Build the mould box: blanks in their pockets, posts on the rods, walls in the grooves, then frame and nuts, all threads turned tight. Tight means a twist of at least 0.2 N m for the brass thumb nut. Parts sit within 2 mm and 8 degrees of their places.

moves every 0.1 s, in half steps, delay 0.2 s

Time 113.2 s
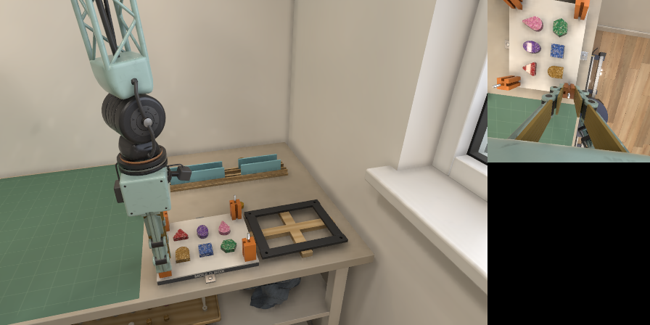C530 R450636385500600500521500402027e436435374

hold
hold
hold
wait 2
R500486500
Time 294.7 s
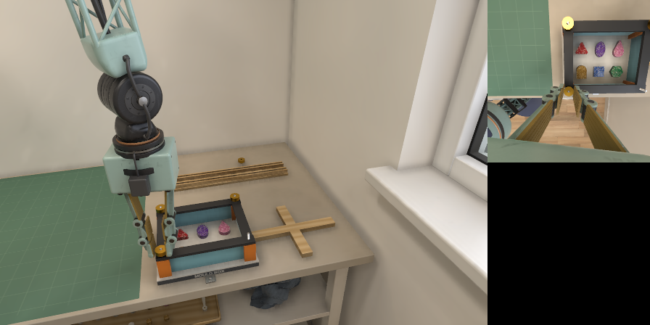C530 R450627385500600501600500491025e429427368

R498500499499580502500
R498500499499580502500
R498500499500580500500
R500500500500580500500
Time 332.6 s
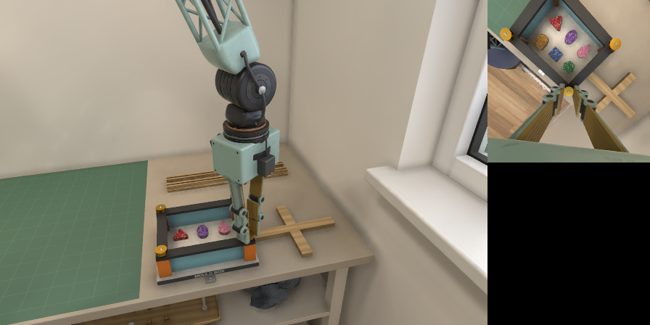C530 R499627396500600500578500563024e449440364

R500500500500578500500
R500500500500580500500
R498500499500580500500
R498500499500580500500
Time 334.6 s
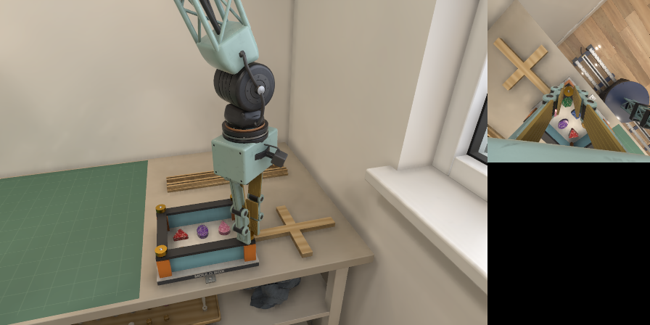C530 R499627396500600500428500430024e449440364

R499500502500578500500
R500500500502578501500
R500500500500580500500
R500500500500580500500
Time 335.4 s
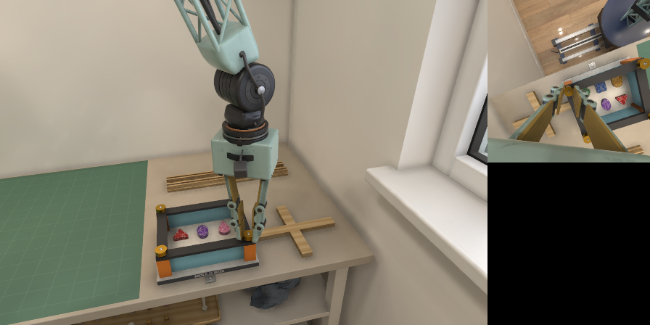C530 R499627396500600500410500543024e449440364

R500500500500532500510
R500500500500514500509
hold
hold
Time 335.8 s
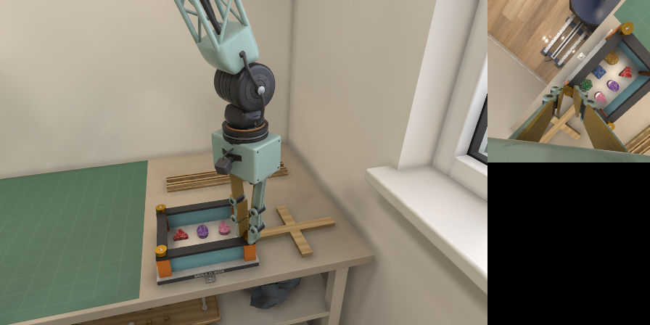C530 R499627396500600500431500572024e449440364

hold
hold
R500500500500466500500
R500500500500432500500
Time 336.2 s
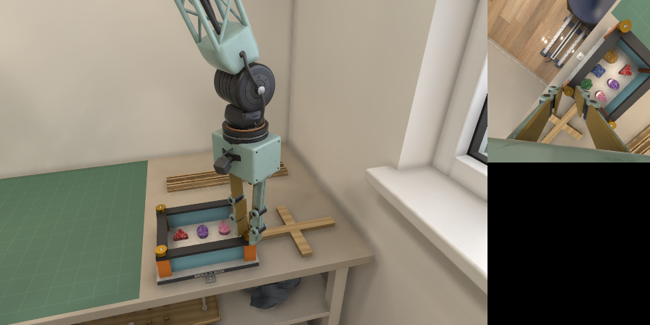C530 R499627396500600500431500572033e449440364

R500500500500418500500
R500500500500418500500
R500500500500420500500
R500500500500418500500
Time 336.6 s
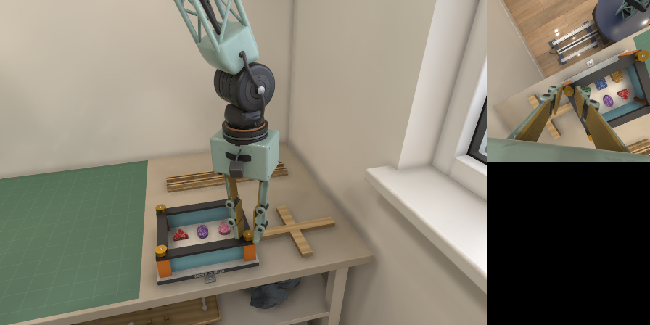C530 R499627396500600500403500524033e449440364

R500500500500418500500
R500500500500420500500
R500500500500420500500
R500500500500418500500
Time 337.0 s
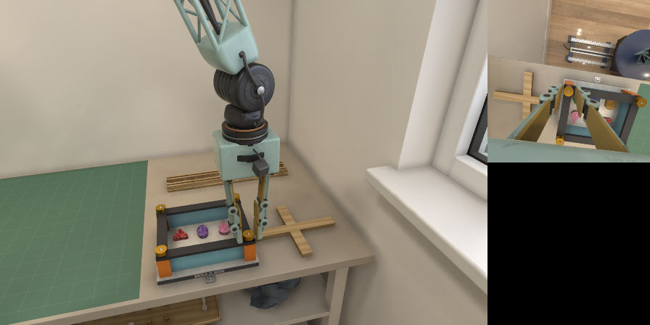C530 R499627396500600500407500463033e449440364

R500500500500418500500
R500500500500420500500
R500500500500420500500
R500500500500418500500
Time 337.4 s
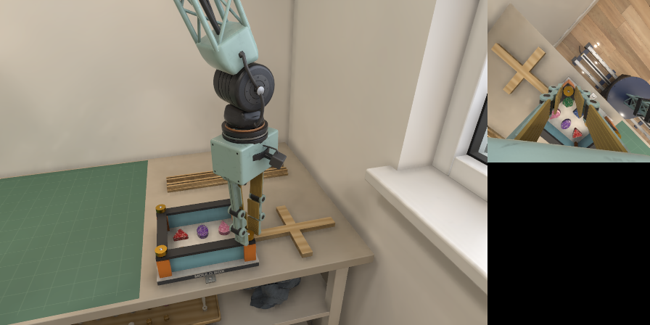C530 R499627396500600500446500416033e449440364

R500500500500418500500
R500500500500420500500
R500500500500420500500
R500500500500418500500
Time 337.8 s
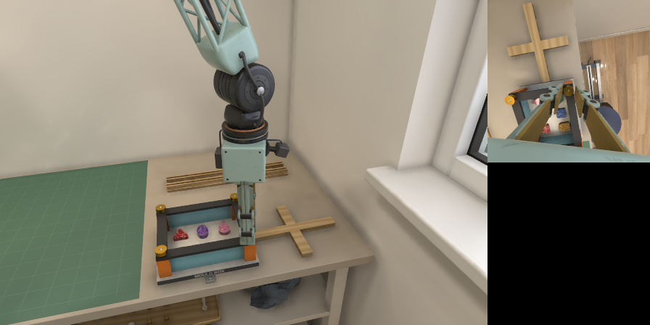C530 R499627396500600500506500400033e449440364

R500500500500418500500
R500500500500418500500
R500500500500420500500
R500500500500420500500
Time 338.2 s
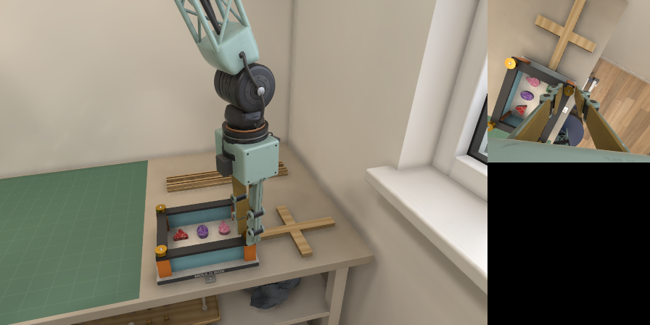C530 R499627396500600501563500422033e449440364

R500500500500418500500
R500500500500418500500
R500500500500420500500
R500500500500418500500
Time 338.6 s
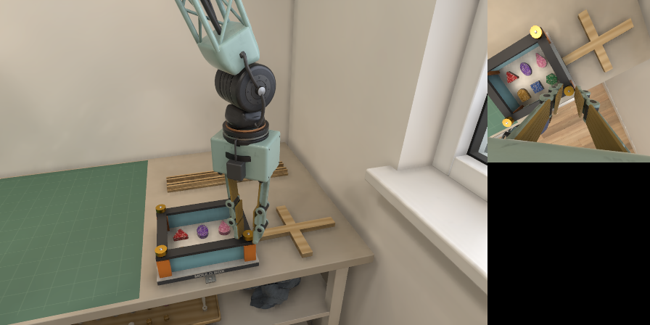C530 R499627396500600500596500474033e449440364

R500500500500418500500
R500500500501418498500
R500500500501420498500
R500498500500420500500
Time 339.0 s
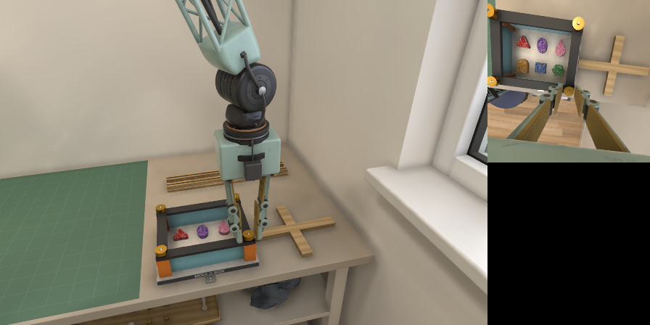C530 R499627396500600500594500535033e449440364

R500500500500418500500
R500500500500418500500
R500500500500420500500
R500500500500420500500
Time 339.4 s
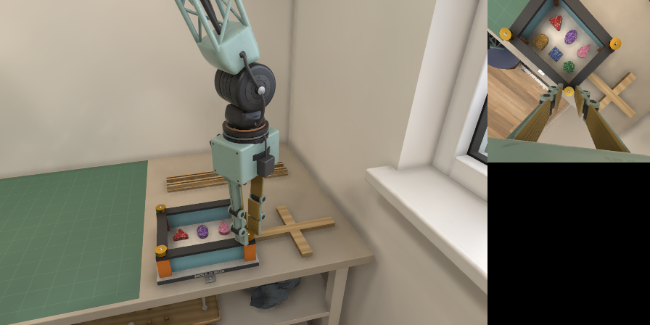C530 R499627396500600500555500583033e449440364

R500500500500420500500
R500500500500420500500
R500500500500434500500
R500500500500456500467
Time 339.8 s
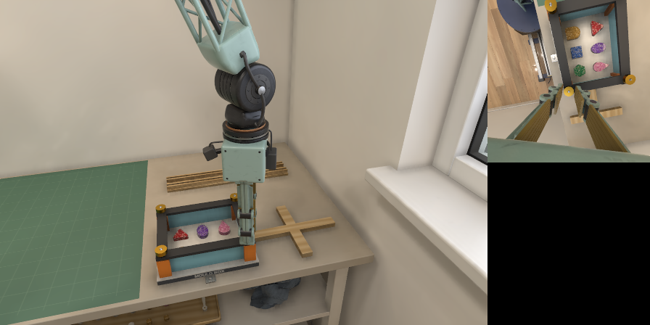C530 R499627396500600500497500600033e449440364

R500500500500484500500
R500500500500510500500
R500500500500538500500
R500500500500564500500
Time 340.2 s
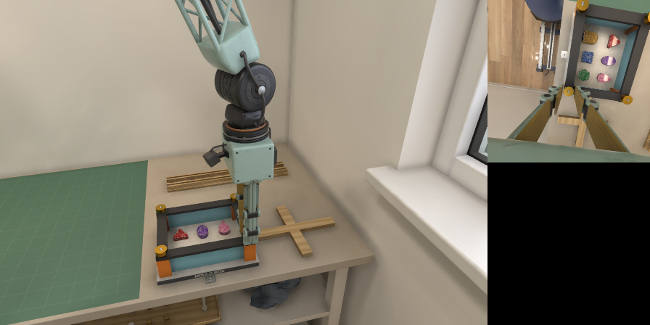C530 R499627396500600500481500598026e449440364

R500500500500576500500
R500500500500580500500
R500500500500580500500
R500500500500580500500
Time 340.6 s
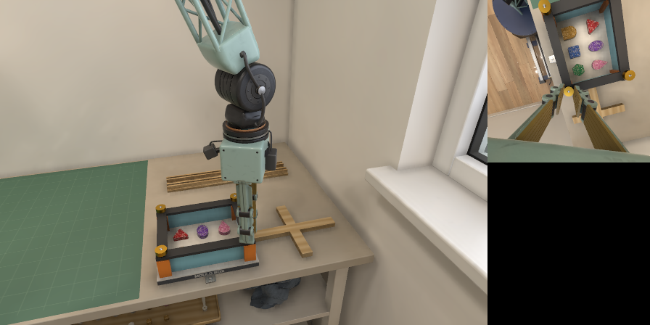C530 R499627396500600500534500594025e449440364

R500500500500580500500
R500500500500580500500
R500500500500578500500
R500500500500578500500
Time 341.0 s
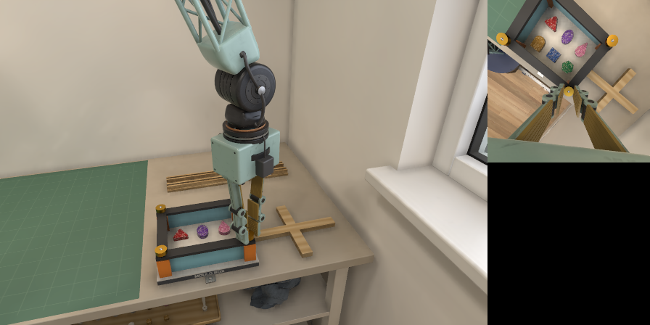C530 R499627396500600500582500557025e449440364

R500500500500580500500
R500500500500580500500
R498500499500580500500
R498500499500578500500
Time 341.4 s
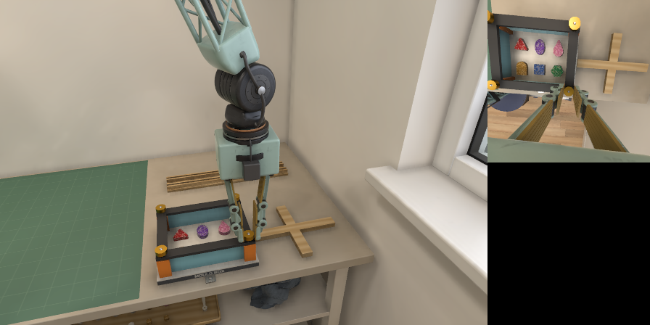C530 R499627396500600500600500500025e449440364

R498500499500578500500
R498500499500580500500
R498500499500580500500
R498500499500580500500
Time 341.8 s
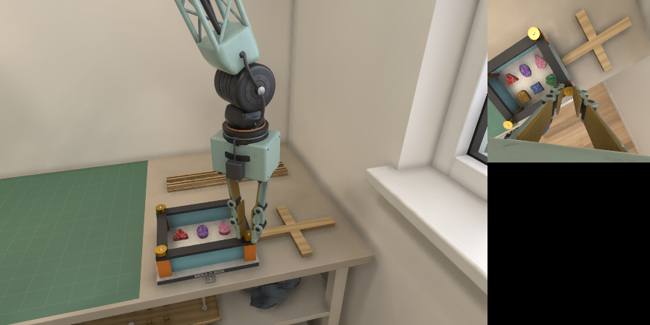C530 R499627396500600500582500443025e449440364

R498500499499580502500
R498500499499578502500
R498500499500578500500
R498500499500580500500
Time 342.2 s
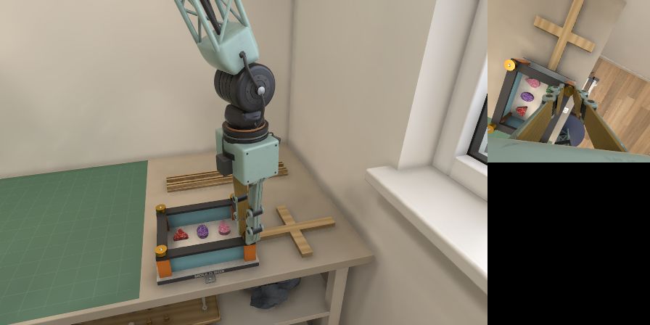C530 R499627396500600500535500406025e449440364

R500500500500580500500
R502500501499580502500
R502500501502580501500
R501500498500582500500
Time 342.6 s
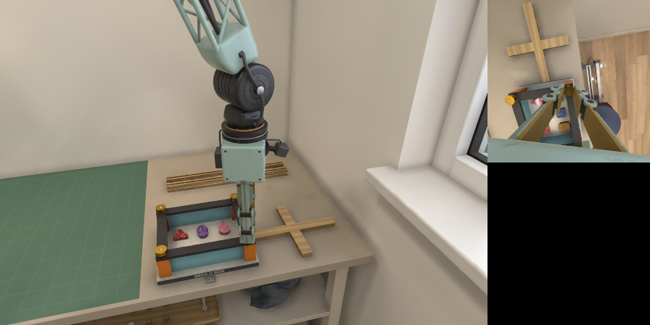C530 R499627396500600500476500403024e449440365

R501500498501584498500
R500500500498582499500
R500500500500582500500
R500500500499582502500
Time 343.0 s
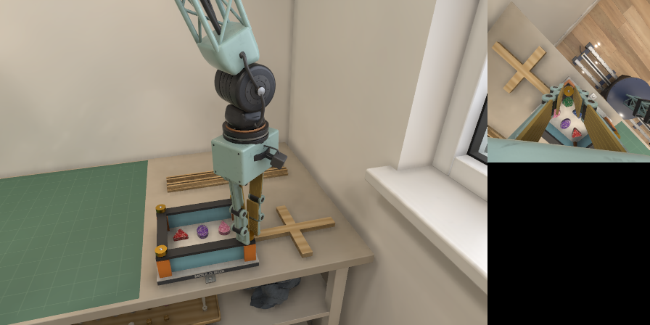C530 R499627396500600500425500434026e449440364

R500500500500582500500
R500500500500580500500
R500500500500580500500
R500500500500580500500
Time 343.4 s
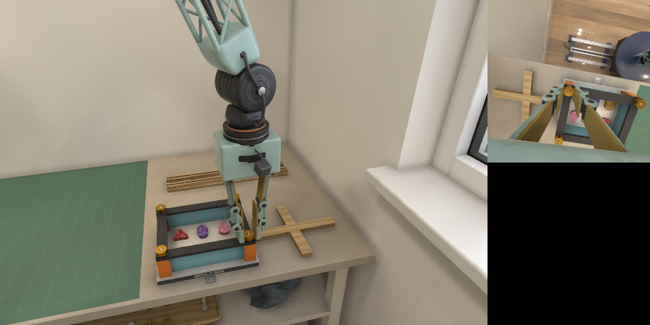C530 R499627396500600500401500490026e449440364

R500500500500580500500
R500500500500564500500
R500500500500540500500
R500500500500520500500
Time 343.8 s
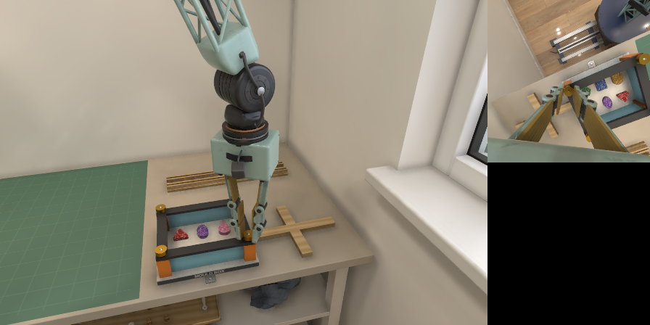C530 R499627396500600500410500544025e449440364

hold
hold
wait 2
R500500500500524500500
R500500500500544500500
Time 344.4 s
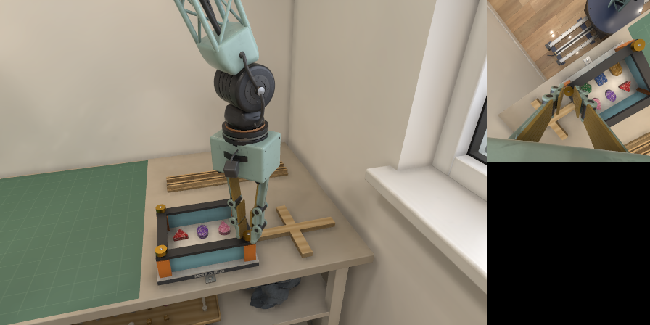C530 R499627396500600500414500551025e449440364

R500500500500540500500
R500500500500524500500
R500500500500512500500
hold
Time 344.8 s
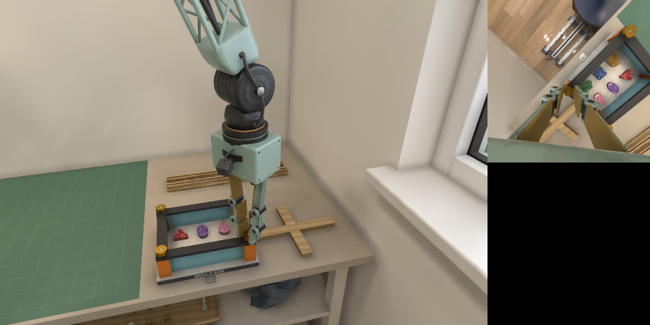C530 R499627396500600500428500570026e449440364

hold
R500500500500500500510
R500500500500500500507
hold
hold
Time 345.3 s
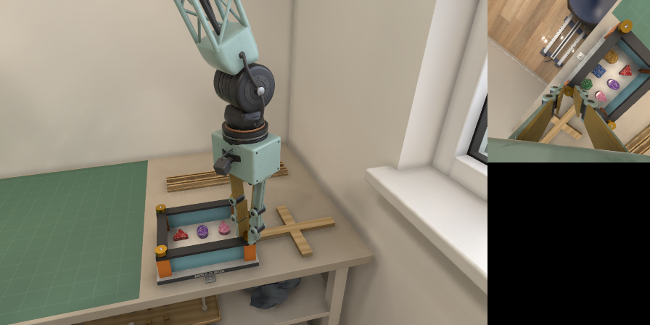C530 R499627396500600500430500572026e449440364

hold
hold
R500484500500500500540
R500464500500500500540
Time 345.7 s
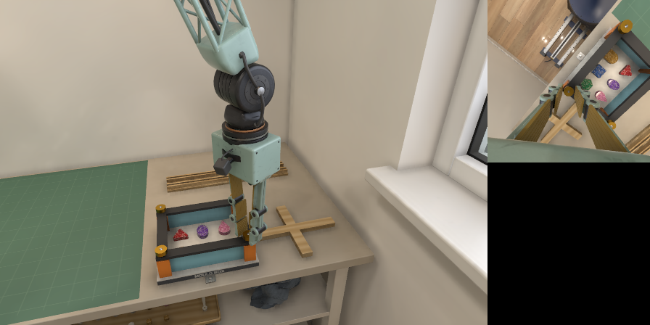C530 R499627396500600500430500572033e449440364

R495438502500500500540
R489422506499500502540
R477414512499500502540
R467416516499500502540
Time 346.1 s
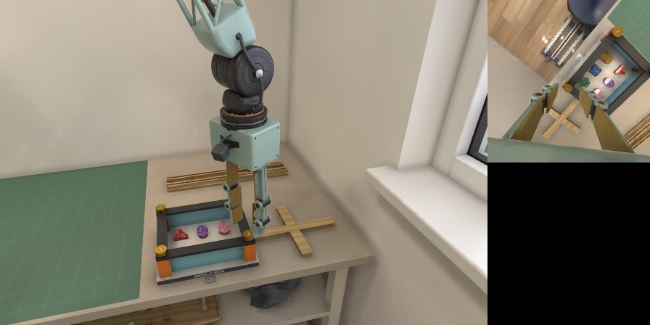C530 R498615396500600500430500572073e442432361

R462420519499500502540
R462424519499500502540
R470442515499500502540
R480464511499500502540
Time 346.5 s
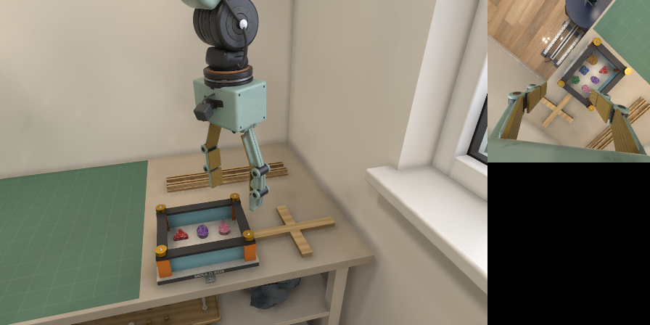C530 R490597400501600500430500572131e428421357

R490484504499500502531
R497496501
hold
hold
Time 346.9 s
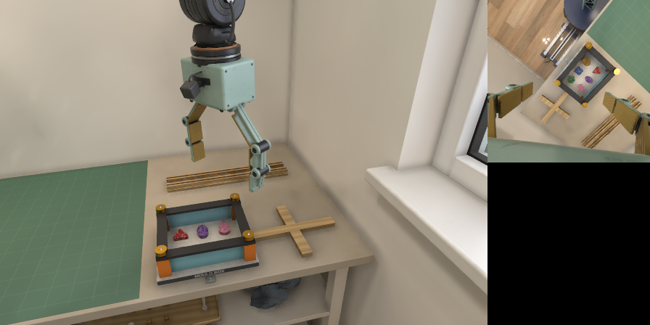C530 R487592401501600500430501572176e424418356

hold
hold
hold
hold
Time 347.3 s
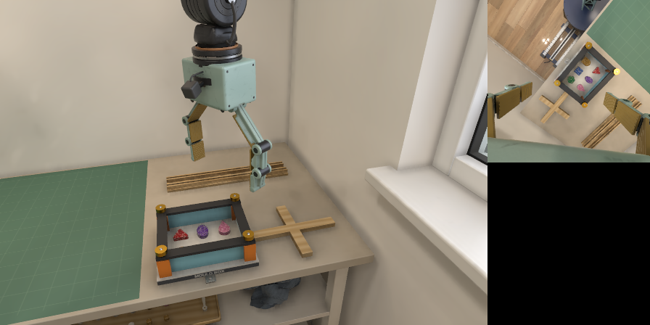C530 R488592401500600500430500572176e424419356

hold
hold
hold
hold
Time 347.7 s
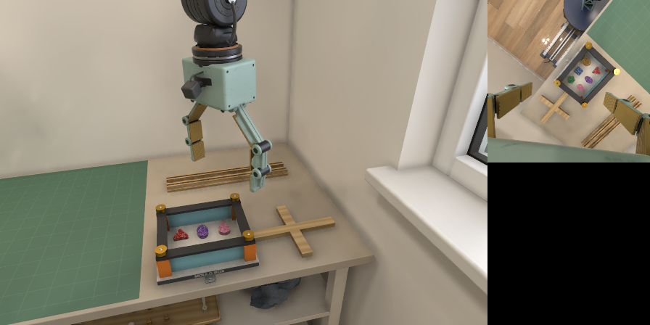C530 R488592401500600500430500572176e424419356

hold
hold
hold
hold
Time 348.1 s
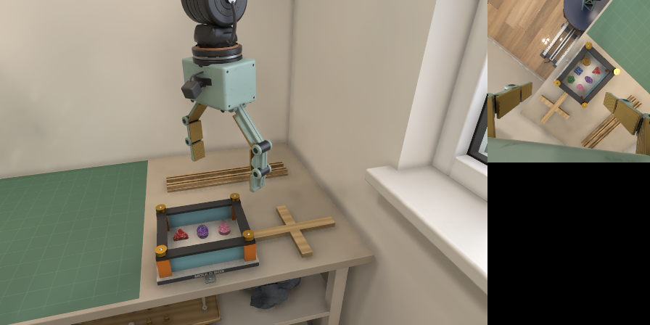C530 R488592401500600500430500572176e424419356

done
